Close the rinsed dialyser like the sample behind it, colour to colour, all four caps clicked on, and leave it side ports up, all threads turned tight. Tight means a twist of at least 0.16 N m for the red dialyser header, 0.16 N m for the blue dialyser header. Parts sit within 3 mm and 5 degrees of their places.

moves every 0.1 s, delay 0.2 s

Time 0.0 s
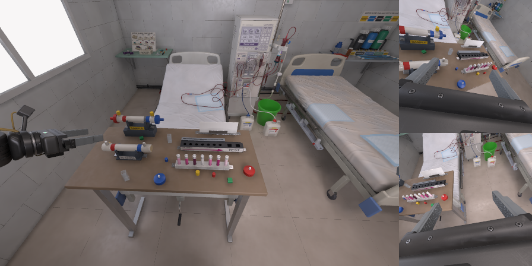C541 R625573303495557582600501505110e634497194 L412588347559541570581475447110e352596253

hold
B504500495
B513500482
B526499464
R502502504 L503502505 B538498449
B546498439
R503503505 B549497436
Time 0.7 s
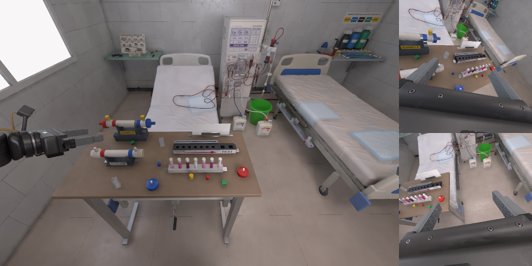C541 R625573303495556583600501505110e635498197 L412588348559540570581475447110e352596250

R502501500 B549497435
L501498497 B546497439
B537498451
R500499498 B526499466
L498499497 B513500484
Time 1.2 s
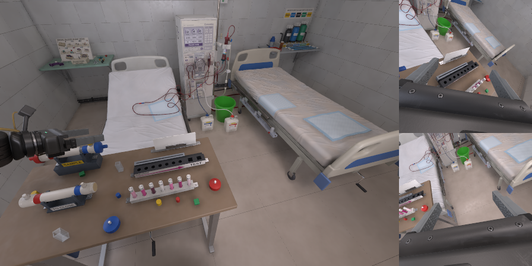C541 R625573302495557582600501506110e634498193 L413589347559541570581475447110e351596248

R497498498 L496498495
hold
hold
hold
hold
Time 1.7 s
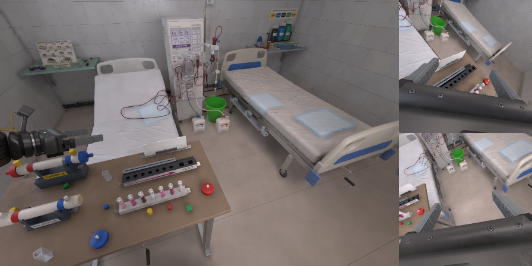C541 R625573303495556582600501505110e634498195 L412588347559540570581475447110e352596254

hold
L500500500
hold
hold
hold
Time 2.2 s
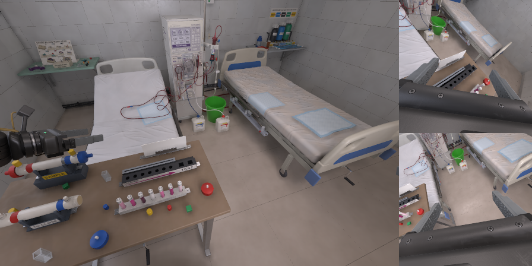C541 R625573303495557582600501505110e634497194 L412588347559541570581475447110e352596253

hold
R500501501500500502500
R500503500500502504500
R500506500501503508500
R500510500501504513500
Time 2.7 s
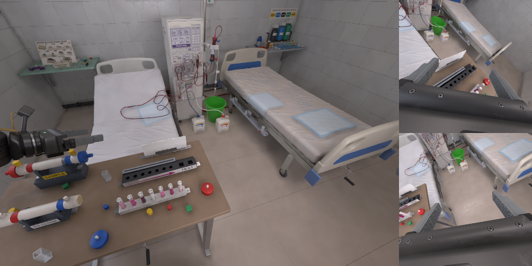C541 R625574303494556582600503505110e634498194 L412588347559541570581475447110e352596253

R500514501501505517500
R499517502501507521500
R497521502500508524500
R494524502499508528500
R491527503499508530500e521536505
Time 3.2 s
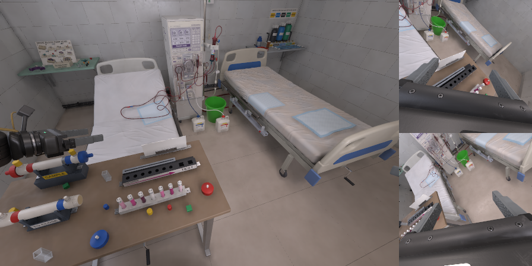C541 R624580303486552584594533496110e640506194 L412588347559541570581475447110e352596253

R488531504498509534500e523542506
R484533505497509536500e522544511
R480535506495508538500e520546516
R474538506493506540500e519549519
R468539506491505541500e517551524
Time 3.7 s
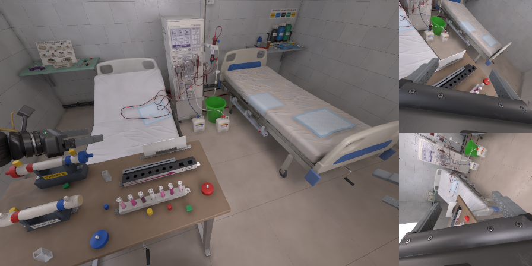C541 R616598306468541585550584479110e654531199 L412588347559541570581475447110e352596253

R462540505489505542500e515551527
R456541504487503542500e512551533
R450540502485500539500
R445537504486496531500
R438534509491490516500e499546550
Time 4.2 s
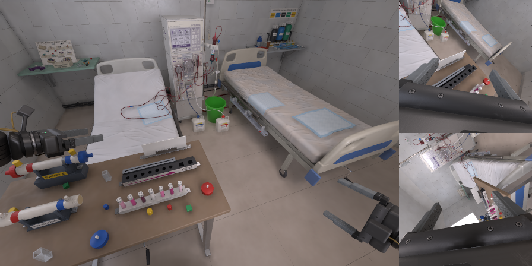C541 R598617308449528581485590460110e660553211 L412588347559541570581475447110e352596253

R433528514500484499500e494541556
R430522519508479485500e489535560
R428519519514476478500
R428513518519475475500
R430509514521475475500
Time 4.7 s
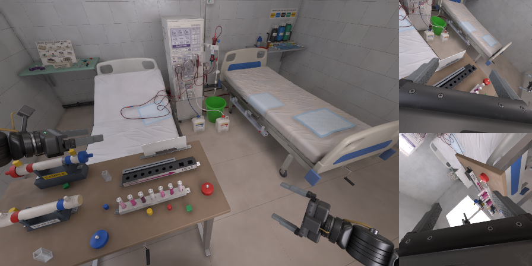C541 R559634316426528561497589455110e656580246 L412588347559541570581475447110e352596253

R433505510523475476500
R436502508525475477500
R439500505526475478500e463510555
R441498503526475479500e461507551
R446495501526476481500e460502547
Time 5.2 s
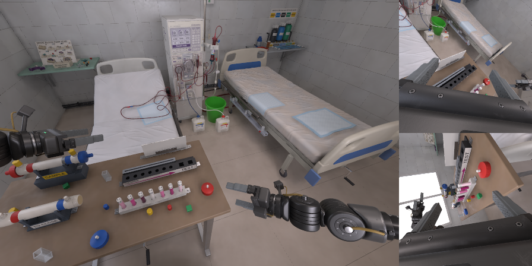C541 R526637321418539542544590501110e643589271 L412588347559541570581475447110e352596253

R451493500527478482500e459499543
R455493499526479483500e459497539
R458492498525480485500e460495534
R462490498524482487500e461493530
R467491497522484488500e464493525
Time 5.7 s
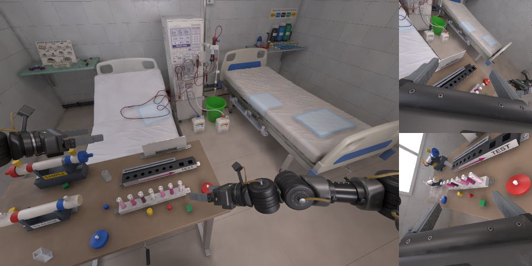C541 R497634321419551528555552565110e617589299 L412588347559541570581475447110e352596253

R471491496520485489500e467493521
R474491496518487491500e470494517
R479493496515489492500e474493514
R483493497513491493500e479493512
R487494498510493495500e483495508
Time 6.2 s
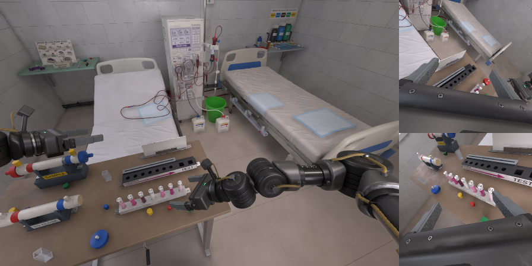C541 R483630319421556527542516589110e603587308 L412588347559541570581475447110e352596253

R491496498507495497500
R495497499504497498500
R498499499502498499500
R500500500
hold
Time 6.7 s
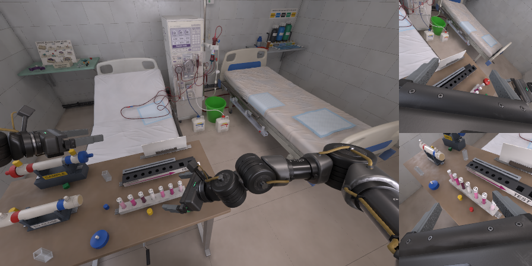C541 R477627318423558527533500594110e594584313 L412589347559541570581475447110e352596253

hold
R498509500500503500460 L498511495500499502460
R495520501500506500460 L496525489499499504460
R491532502500508501460 L494538484498498505460
R490539503500509501460 L493545481498497507460
R490543502500510500460 L492551478498497508460
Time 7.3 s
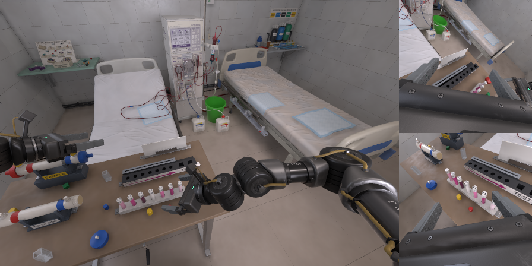C541 R476632318424558530536500593101e593588311 L411594345557543570582477448103e353600250

R491539502500510500467 L492552478498497508464
R492531501500508501500 L492553478498497508500e517521462
R495522501501506501500 L492552478498497508500e515513460
R498512501 L491552478497497508500
R499504500500501500500 L491552478497497508500
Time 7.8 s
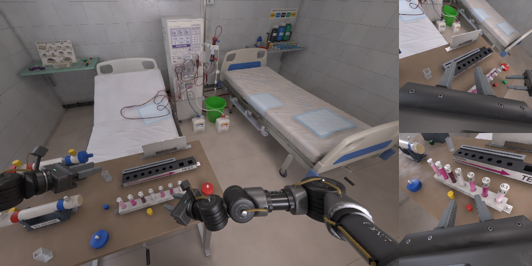C541 R471651320429557542551501586039e587609302 L407620334547552572587486453038e362613233

R500500500 L492551479498497508500
L493547480498497507500
L494537484498498505500
L495526489499498504500
L497514494
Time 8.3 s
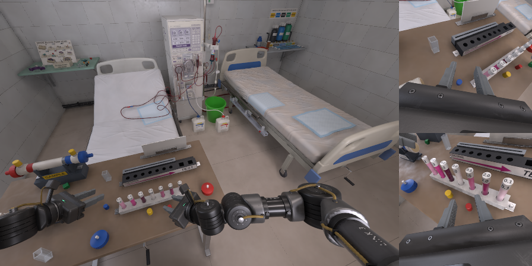C541 R470654320430557544554500584039e585612300 L402649322534561571591498458038e378624213

hold
hold
hold
hold
hold
L501499501
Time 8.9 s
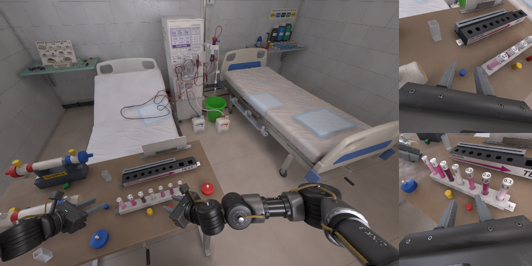C541 R470654320430557544554500584039e585612300 L401654320532563571591500460038e381625211

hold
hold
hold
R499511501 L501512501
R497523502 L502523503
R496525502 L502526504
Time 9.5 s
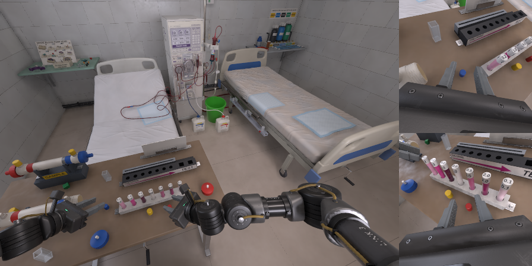C541 R470655320430557544554500584039e585612300 L401655320532562571591500460038e381625211

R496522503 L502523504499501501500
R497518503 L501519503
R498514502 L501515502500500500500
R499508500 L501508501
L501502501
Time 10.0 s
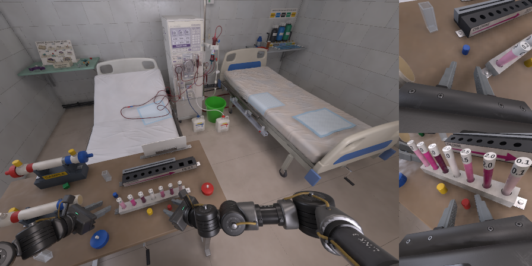C541 R468667322430557544554500584039e583617297 L403667322532563571591500459038e387630212

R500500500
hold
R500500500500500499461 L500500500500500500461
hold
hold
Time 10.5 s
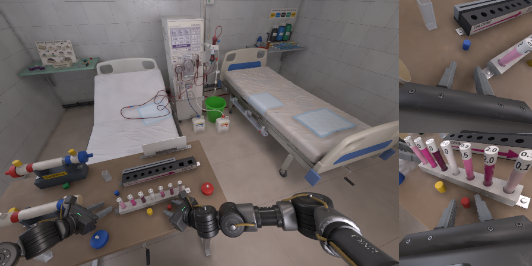C541 R468668322430557544554500584039e582618296 L403668322532563571591500459038e388631212

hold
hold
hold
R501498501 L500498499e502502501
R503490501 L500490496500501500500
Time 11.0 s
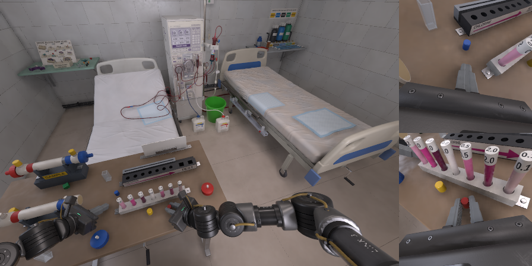C541 R468668322431557544554500584017e582618296 L403668322532563571591500459000e388631212

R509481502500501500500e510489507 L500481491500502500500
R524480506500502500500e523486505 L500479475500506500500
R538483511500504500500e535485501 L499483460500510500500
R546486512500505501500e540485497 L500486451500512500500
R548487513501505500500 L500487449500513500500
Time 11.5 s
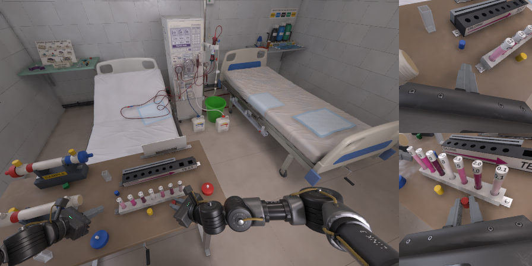C541 R478660324432557546556500583017e591613298 L403660312538563568588500452000e384625205

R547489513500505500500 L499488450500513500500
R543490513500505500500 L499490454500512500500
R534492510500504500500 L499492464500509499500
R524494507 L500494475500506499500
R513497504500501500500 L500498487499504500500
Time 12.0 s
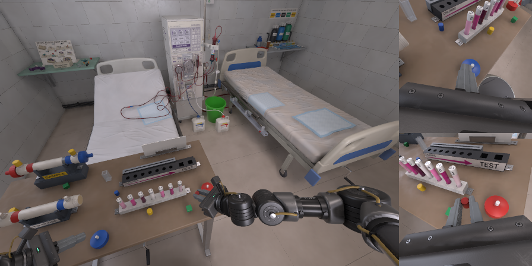C541 R500654331436557552563500577017e611605294 L402654288551563559576500435000e381609188

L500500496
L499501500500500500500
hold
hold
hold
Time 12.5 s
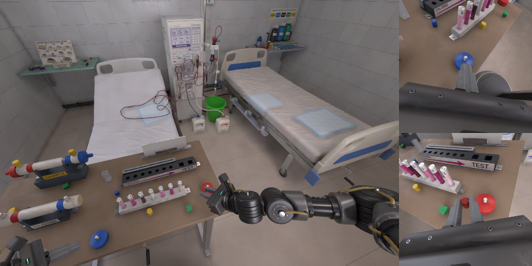C541 R504654332437557553564500577017e614604293 L402654284553563557573500432000e381607186

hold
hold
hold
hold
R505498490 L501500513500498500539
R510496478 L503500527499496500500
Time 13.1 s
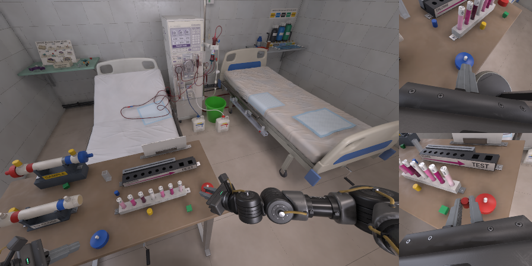C541 R504654332437557553564500577017e613604293 L402654284553563557573500432000e381607186

R515495465 L505499542500494500500e493522532
R519494458 L507497550501493501500e493525539
R521493453 L508494555502492501500e493525544
R521492452 L509491556502491502500e494522546
R520493453 L508488556503489502500e498521547
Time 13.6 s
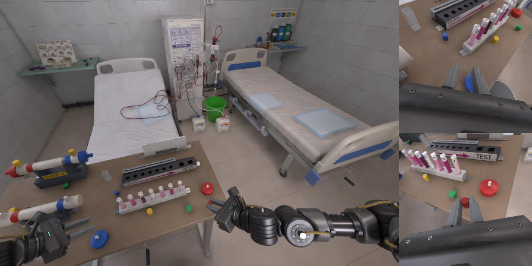C541 R511651316437557553564500577017e621606285 L404653303547563562579500439035e378615198

R519494456 L507488555503487503500
R515495465 L504496547502485502500
R511496476 L500504537501485500500
R506498488 L499515520500488497500
L499521507499492495500
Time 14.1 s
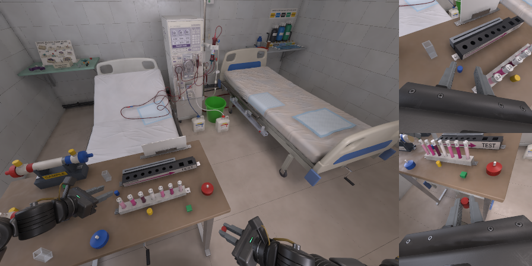C541 R521647293437557553564500577017e632617257 L407650333528562574592505461039e379629225

L500516499499496496500
R499500500
hold
L500500500
L500502500
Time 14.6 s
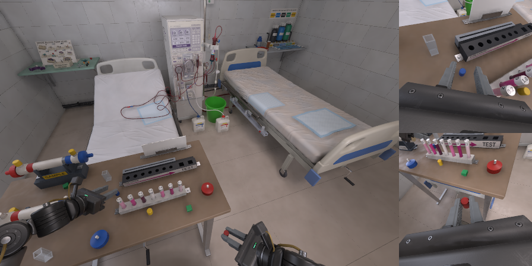C541 R521647292437557553564500577017e633617255 L407656335525561575595500468039e385633224

L500511502499500500500
L501519505
L501521506
L501519505e517510501
L501517503e515509501
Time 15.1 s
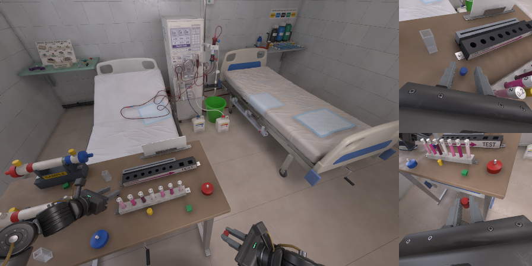C541 R521647292437557553564500577017e633617255 L407662336525562575595500468039e389635224

L501514503e511506501
L501508502e505503500
hold
hold
hold
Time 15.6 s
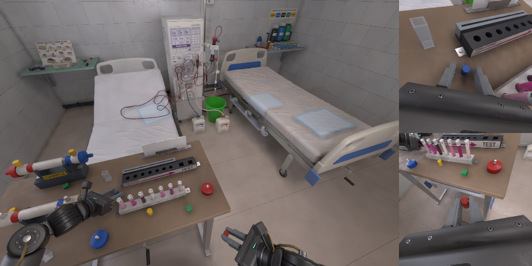C541 R521647292437557553564500577017e633617255 L408668338525562575595500468039e394638225

hold
L500500500500500500461
hold
hold
hold
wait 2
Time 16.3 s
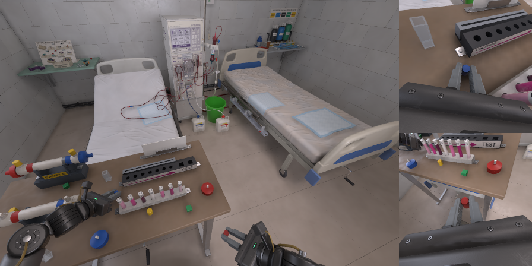C541 R521647292437557553564500577017e633617255 L408668338525562575595500468017e394638225

R500500502 L500498500
R499501511 L500487500
R498503523e499483532 L500475500500501500500
R497506537e497474546 L500462500500504500500
R496507547e494469550 L500453497500506499500
R496507552e491470545 L499455485500509499500
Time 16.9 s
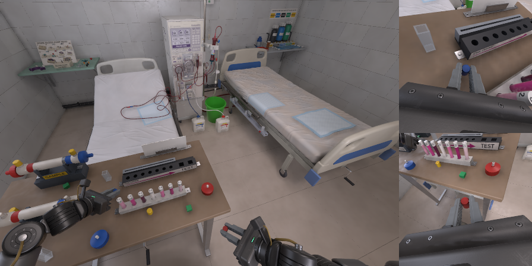C541 R521648299437557553564500577017e632611267 L408661338526562574595500467016e386635227

R496507551e489475538 L498464470500510500500
R496506549e487480532 L496478455500510500500
R497505546e487485526 L495491446500509499500
R498504537e489490518 L494499444500509499500
R498504525e492495512 L493501444500509500500
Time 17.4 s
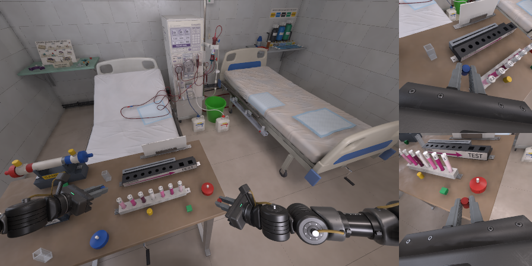C541 R518652326437557553564500577017e626599286 L406643323537562569588500453016e373620215

R499502513e495498506 L493500444500509500500
Re498500502 L493502444500508500500
L494511450500509500500
L495521457500509500500
L497525475500507500500
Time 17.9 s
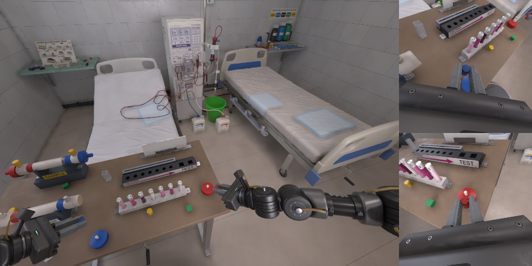C541 R518653336437557553564500577017e624597289 L403643296547562563581499441016e378611193

L499524490500505500500
L500515498499503500500
L500506500
hold
hold
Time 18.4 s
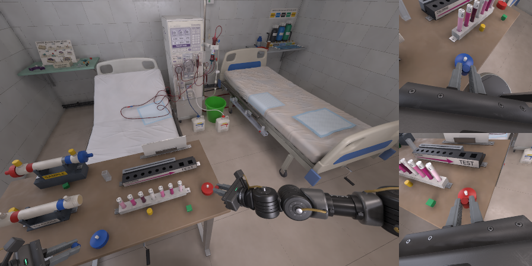C541 R518653335437557553564500577017e624597289 L402653284554561558574499432016e383609186

R500500500
hold
R495501505501500501500 L504500504
R487501511501500502500 L511501512501500500500
R481502516501500502500 L516502518
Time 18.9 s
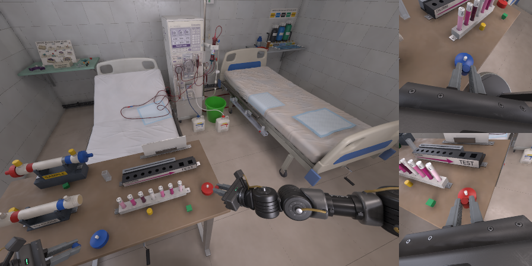C541 R517653336437557553564500577017e623598290 L402654284554562557574499432016e383610187

R480503518501501502500 L517502520
R484504514501501502500 L514503517501500500500
R492506507 L509504509
R498507501 L505506503
R501507499 L502507500
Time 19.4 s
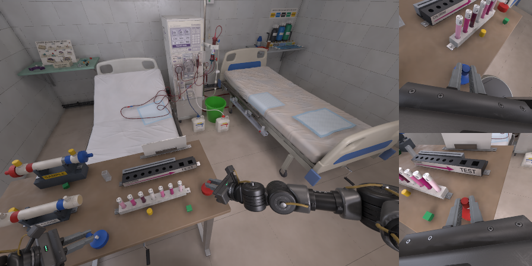C541 R509655343435553554564501576017e615601293 L410655293554561558573500432016e384616193

R501508500 L500507500
R500509501 L499508500e505505502
R499510500 L500509500
R500510499 L501509500
R500510500 L500510500
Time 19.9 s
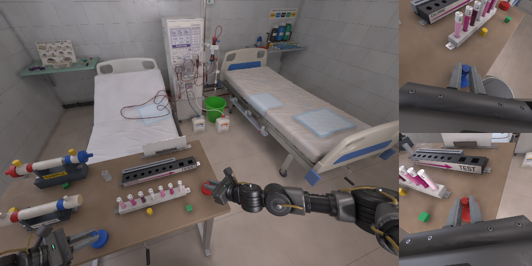C541 R508659343435553554564501576017e614603293 L410658293554561558573500432016e385618194

R501513500 L500510500
R501514500 L500509500499500500500
R501514500 L500509500
R501512500 L500507500
R501508500e499496504 L500505500
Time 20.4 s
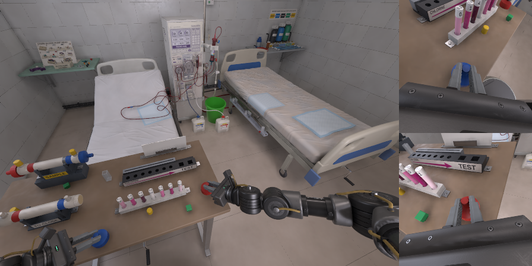C541 R508661345434551555565501576017e613606293 L410662295554559560574501432016e387620195

R501506500 L500503500
R501504500
R501503500 L500502500
hold
hold
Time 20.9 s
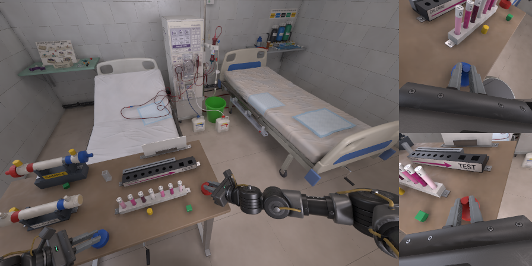C541 R508661344435552555564501576017e614605293 L410661294554560559573500432016e387620194

R501503500499500499538 L500502500499500500540
L500502500499500500540
L500502500499500500540
L500500501500500500538
hold
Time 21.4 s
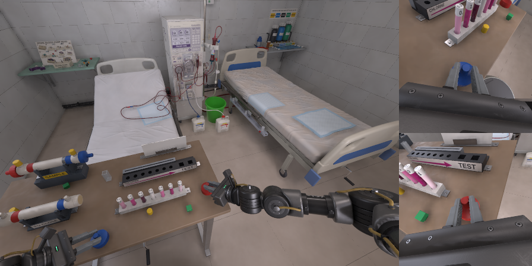C541 R508661344435553554564501576017e614605293 L410662293554561558573500432031e387620194

R500499499
hold
hold
R501495499 L502494501
R502487496 L505483502500501499500
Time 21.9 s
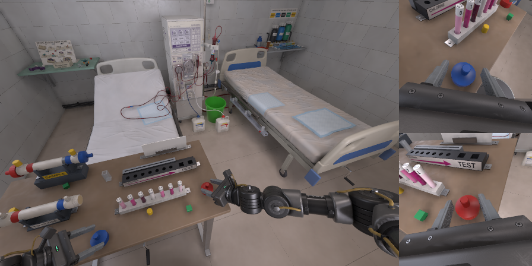C541 R508662343435554554564501576055e614604293 L410662294554561558573500432069e387620194

R506484487 L516475506500502496500
R511488474 L532474513498502492500
R516494463499499499500 L544474519496502488500
R519499459 L549475521495501485500
R520500457499500499500 L551476522494501484500e494515536
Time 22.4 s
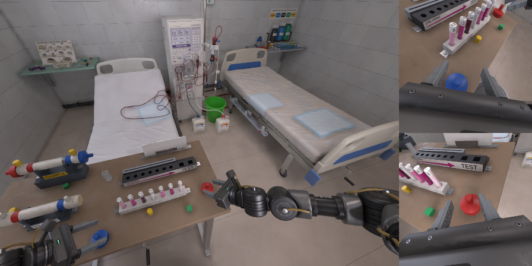C541 R511656337435554554564501576055e619602291 L418653297559558557572494431069e383620198

R519501456499500499500 L550478521493502485500e491512539
R518500458 L550480519493503485500e495513543
R517501460500500499500 L552482518493504486500e505519546
R514501466499500499500 L555486517493506487500
R511500475499499499500 L556489516492507488500
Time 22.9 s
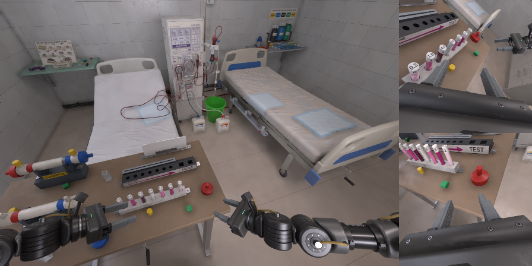C541 R521656315436556553564500577055e631605275 L444641308575546548565468431069e379627218

R506500486 L556494514492508489500
R502501494500500500500 L556497512493509491500
L557498510493510492500e525513548
L557499508493511494500e526509548
L557500504493512496500e531507548
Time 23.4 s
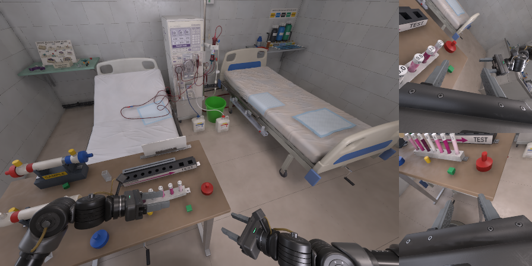C541 R526656303437557552564500577055e636607265 L477636316589533530545445430069e392639249

L556500501494513498500e527501549
L553501498495513501500e527498548
L548501495495513503500e526494548
L544501493495512504500e524490547
L538501493496511506500e520485546
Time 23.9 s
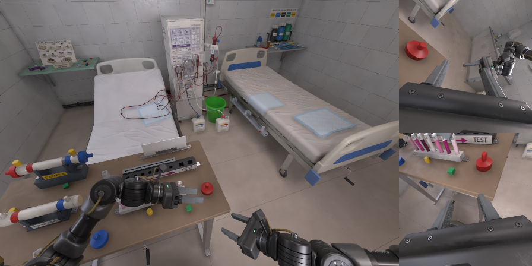C541 R526656303437557552564500577055e636607265 L503636318595531508527435429069e404640270

L533501492497511508500e519481546
L528502492497510510500e518478544
L523502492498508511500e518476541
L520501493499507512500e519475539
L516502495499505513500e519472538
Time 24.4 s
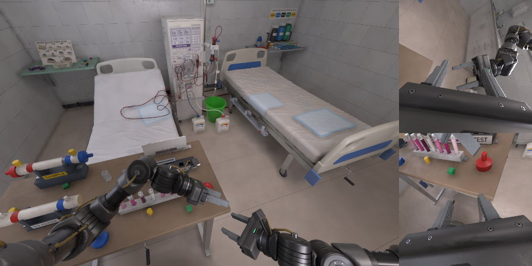C541 R526656303437557552564500577055e636607265 L523636314589542486521433429069e415632294

L511502497499504514500e518470536
L507502500500503514500e517467534
L503503503502501515500e516465532
L499503506503500516500e516464530
L496503508503499516500e516463527
